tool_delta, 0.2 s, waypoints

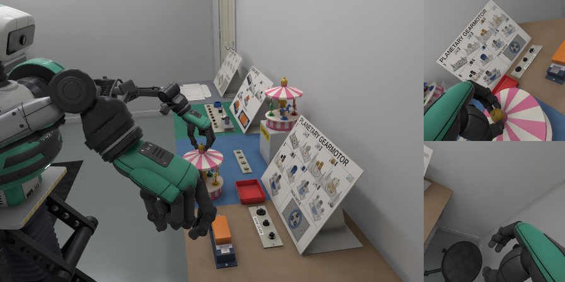R -61 302 368, -1 100 -1, 98 0 -19, 34, tips 15 22 124, 24 72 126, 6 71 125, -10 40 66, -21 39 60. L -61 517 1051, 1 100 1, -97 1 23, 18, tips 16 -31 124, 24 -65 125, 6 -63 125, -10 -40 61, -21 -40 55. Base. Camera 1512, -2 43 90, 100 4 0

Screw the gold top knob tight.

R500500500500500500501t500500500r500500500l500500500 L500500502500501553485t500492498i499507498m500506498r500499497l500499498 B500500500
